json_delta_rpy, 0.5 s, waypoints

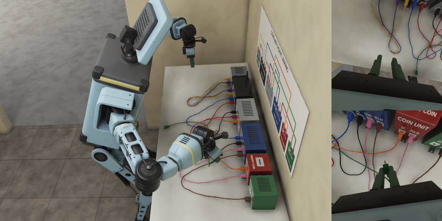R 470 -281 899, 28 19 -94, 55 -83 0, 14. L 376 351 1023, 8 0 -100, 0 -100 0, 28. Base. Camera 391 -1251 2042, -10 75 -65, 99 5 -9

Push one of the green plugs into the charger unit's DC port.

{"right": {"position": {"x": 73.1, "y": -116.9, "z": -52.0}, "rotation": {"roll": -0.3, "pitch": -0.2, "yaw": -27.9}, "grip": 0.00}, "base": {"forward": -0.1, "left": 0.0, "turn_left": 0.0}}
